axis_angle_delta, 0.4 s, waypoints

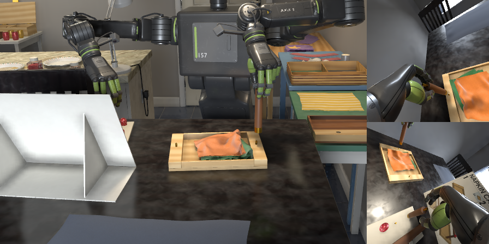R 501 -243 1070, 0 0 -100, 60 80 0, 42, tips 15 19 124, 24 75 125, 6 76 125, -10 40 66, -21 39 60. L 458 199 1101, 0 0 -100, -84 -54 0, 14, tips 15 -32 124, 24 -62 126, 7 -61 125, -10 -43 56, -22 -42 51. Base. Camera 1694 336 1482, -90 -26 -35, -27 96 -4

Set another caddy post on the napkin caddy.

right position: 0.0 0.0 -2.8; rotation: -0.44 -0.78 -0.45 0.1; gripper: 4.2; thumb: 0.0 0.1 0.0; index: 0.0 0.0 0.0; middle: 0.0 0.0 0.0; ring: 0.0 0.0 0.0; little: 0.0 0.0 0.0
left position: 0.0 0.0 0.1; rotation: -0.19 -0.79 -0.58 0.2; gripper: 0.0; thumb: 0.2 -1.3 -0.4; index: -0.2 1.0 -0.3; middle: 0.0 0.4 -0.2; ring: 0.0 0.0 0.0; little: 0.1 0.1 0.1
base: 0.0 0.0 0.0
